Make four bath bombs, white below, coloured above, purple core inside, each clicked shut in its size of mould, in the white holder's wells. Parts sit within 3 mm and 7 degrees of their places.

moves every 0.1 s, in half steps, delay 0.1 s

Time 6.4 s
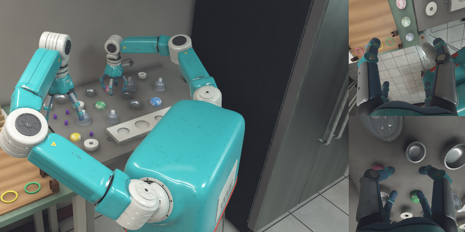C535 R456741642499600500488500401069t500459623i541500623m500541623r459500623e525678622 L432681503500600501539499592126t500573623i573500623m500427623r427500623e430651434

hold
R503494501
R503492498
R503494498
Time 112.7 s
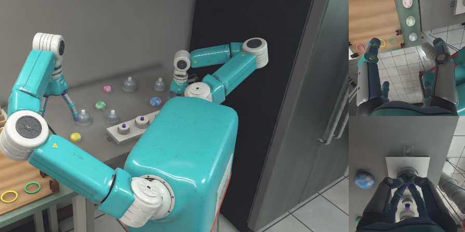C535 R527742618500600501488501401009t500490623i511500624m500513623r488500624e596668606 L429681500500600501533499594126t500573623i573500623m500427623r427500623e430651432

Rt500496499i504500499m500504499r496500499
Rt500492499i509500499m500508499r492500499
Rt500484500i516500500m500515500r485500500
Rt500478500i523500500m500522500r478500500
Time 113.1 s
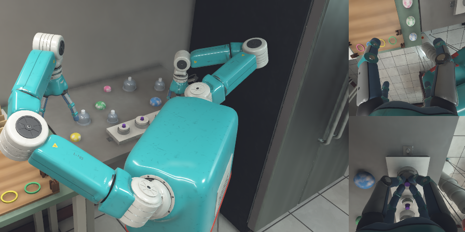C535 R527742618500600501488501401018t500486623i514500623m500517622r484500623e596668606 L429681500500600501533499594126t500573623i573500623m500427623r427500623e430651432

Rt500481501m500517501
Rr488500500
hold
hold
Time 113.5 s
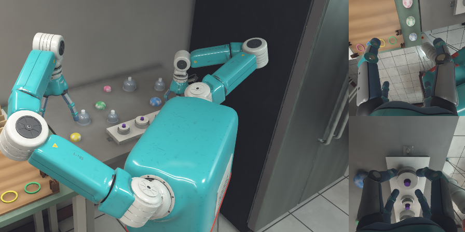C535 R527742618500600501488501401059t500464623i535500623m500536623r464500623e596668606 L429681500500600501533499594126t500573623i573500623m500427623r427500623e430651432

R502496499
hold
R502490499
R500478500
R484472508
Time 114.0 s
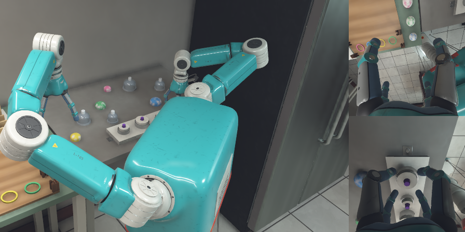C535 R527741618500600501488501401062t500462624i537500623m500538623r463500623e596668606 L429681500500600501533499594126t500573623i573500623m500427623r427500623e430651432

R460470522
R434476534
R413484543
R404492547
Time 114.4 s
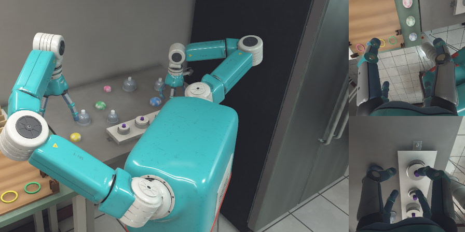C535 R519735622500600501488501401062t500462624i537500623m500538623r463500623e589667612 L429681500500600501533499594126t500573623i573500623m500427623r427500623e430651432

R402496548
R404500547
R404502547
R404504547
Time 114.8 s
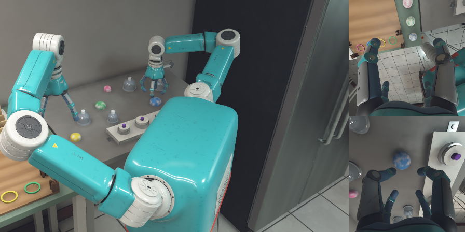C535 R498734633500600500488500401062t500462624i537500623m500538623r463500623e569669624 L429681500500600501533499594126t500573623i573500623m500427623r427500623e430651432

R402506548e400512523
R402510548e397512516
R403508550503500501500
R407514548
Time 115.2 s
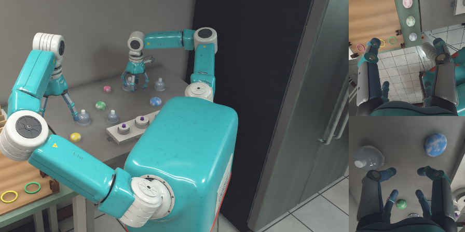C535 R476736643500600500488500401062t500462624i537500623m500538623r463500623e546672630 L428681500500600501533499594126t500573623i573500623m500427623r427500623e430651432

R407516548
R412518544
R423520539
R442520532
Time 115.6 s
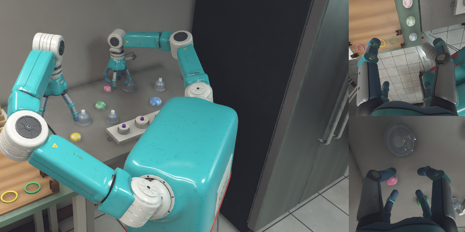C535 R456740654500600500488500401062t500462624i537500623m500538623r463500623e523678629 L428681500500600501533499594126t500573623i573500623m500427623r427500623e430651432

R464514522
R483506511
hold
R501498502
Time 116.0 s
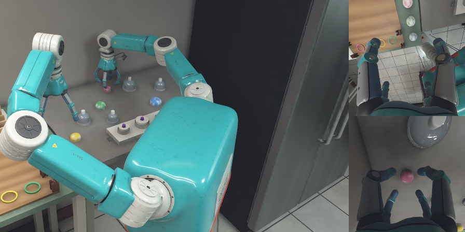C535 R446743658500600500488500401062t500462624i537500623m500538623r463500623e510683625 L428681500500600501533499594126t500573623i573500623m500427623r427500623e430651432

R503498501
hold
R502504499t500506499i495500500m500495500r505500500
R503514498
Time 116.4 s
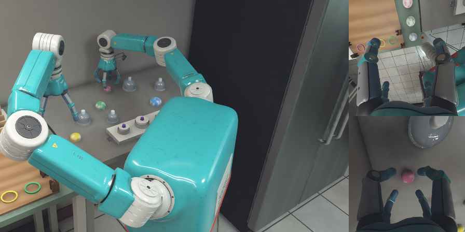C535 R446744659500600500488500401062t500462624i537500623m500538623r463500623e510684625 L428681500500600501533499594126t500573623i573500623m500427623r427500623e430651432

R502524496t500506500m500495500r505500500
R502528499501500502500t500505500i495500500m500495500r505500500
R502524499t500505500i495500500m500495500r505500500
R502514499t500505500m500495500r505500500
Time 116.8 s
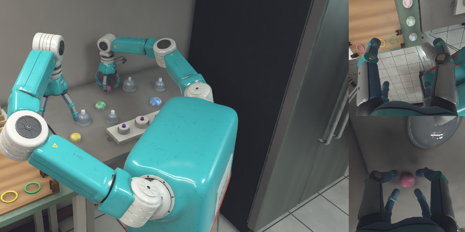C535 R446749658500600501488501401050t500469623i532500623m500532623r468500623e511686626 L428681500500600501533499594126t500573623i573500623m500427623r427500623e430651432

R502504499t500505500i495500500m500495500r505500500
Rt500505500i495500500m500495500r505500500
Rt500505500m500495500r505500500
Rt500505500i495500500m500495500r505500500
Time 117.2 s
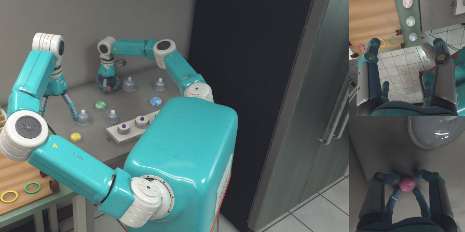C535 R446751658499600501488501401038t500475623i527500623m500527623r473500623e511687626 L428681500500600501533499594126t500573623i573500623m500427623r427500623e430651432

Rt500505500i495500500m500495500r505500500
Rt500499500m500499500r505500500
R502498499t500499500i495500500r500500499
Rt500505498i496500498m500493497r505500497
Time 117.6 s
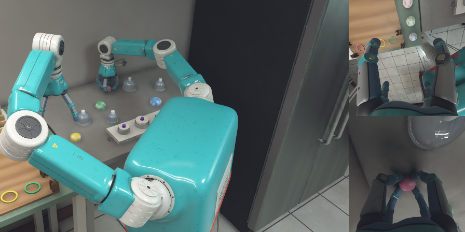C535 R446751658499600501488501401032t500479624i523500623m500524624r477500624e511687626 L428681500500600501533499594126t500573623i573500623m500427623r427500623e430651432

R502492499t500510497i489500496m500487495r512500495
R502482499t500512495i486500493m500483493r516500493
R512468489t500509497i489500495m500486495r513500496
R530458473i489500495
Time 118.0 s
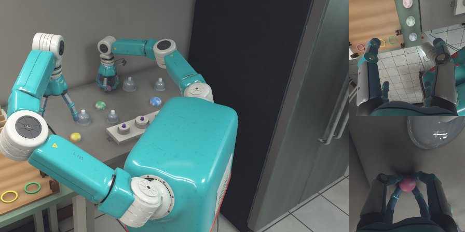C535 R446750658499600501488501401030t500480623i521500623m500523623r478500623e511686626 L428681500500600501533499594126t500573623i573500623m500427623r427500623e430651432

R549454455
R565456440r513500495
R572460431t500509496i489500495m500485494
R574464427497500499500t500510495i487500494m500484493r515500493
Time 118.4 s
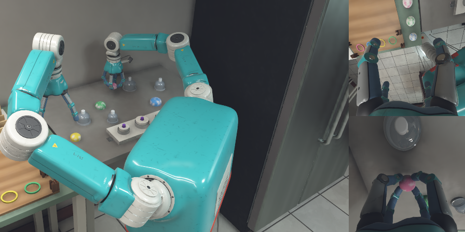C535 R456741649499600501488501401030t500480623i521500623m500523623r478500623e525678629 L428681500500600501533499594126t500573623i573500623m500427623r427500623e430651432

R575468426t500511494i485500493m500482492r517500492
R577472427m500481492
R577474427t500511495
R577476427i485501493r517501492
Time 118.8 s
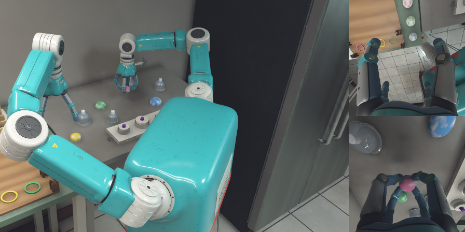C535 R472735634499600501488501401029t500480623i521500623m500523623r478500623e544672630 L428681500500600501533499594126t500573623i573500623m500427623r427500623e430651432

R578480426i485501493r517501492
R578482426
R573484430
R564490438
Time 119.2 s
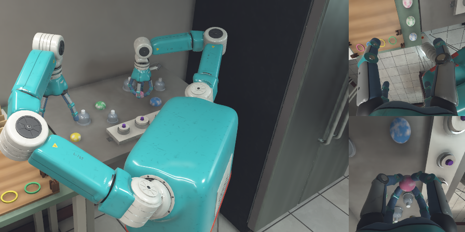C535 R489731618499600501488501401029t500480623i521500623m500523623r478500623e560669627 L428681500500600501533499594126t500573623i573500623m500427623r427500623e430651432

R550494452
R532498469
R518500483
hold
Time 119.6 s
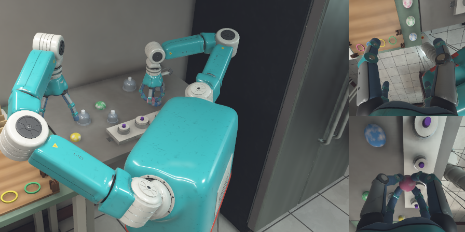C535 R500730607499600501488501401029t500480623i521500623m500523623r478500623e570668623 L429681500500600501533499594126t500573623i573500623m500427623r427500623e430651432

hold
Ri485501493m501482492r517501492
Ri485501493m501482492r517501492
Ri485501493r517501492 B496500500
Ri485502493m501481491r517501492 B485500500
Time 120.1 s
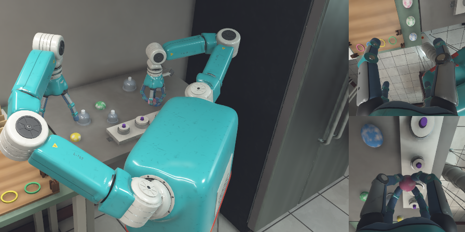C535 R500730607500600501488501401029t500480623i521500623m500523623r478500623e570668623 L428681500500600501533499594126t500573623i573500623m500427623r427500623e430651432

Ri485502493m501481491r517502492 B475500500
Ri485502494m501482492r517502492 B475500500
Ri485502494m501482492r517502492 B484500499
Ri485502494m501482492r517502492
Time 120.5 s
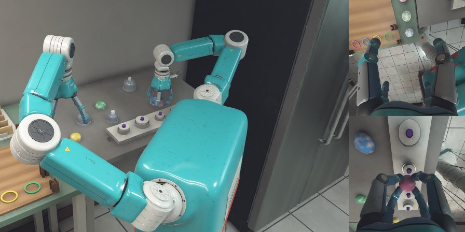C535 R509730604499600501488501401029t500480623i521500623m500523623r478500623e578668620 L438680497500600501533499594126t500573623i573500623m500427623r427500623e438651429

Ri485502493m501482492r517502492
Ri485502493m501482492r517502492
Ri485502493m501482492r517502492
Ri485502493m501482492r517502492
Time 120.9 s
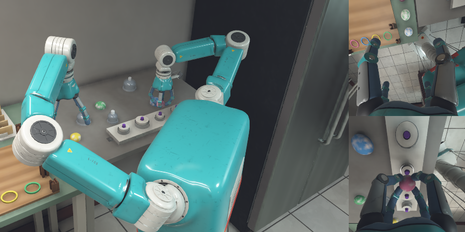C535 R510731603500600501488501401029t500480623i521500623m500523623r478500623e580668620 L438681497500600501533499594126t500573623i573500623m500427623r427500623e440651429

Ri485502493m501482492r517502492
Ri485502493m501482492r517502492
Ri485502494m501482492r517502492
Ri485502494m501482492r517502492
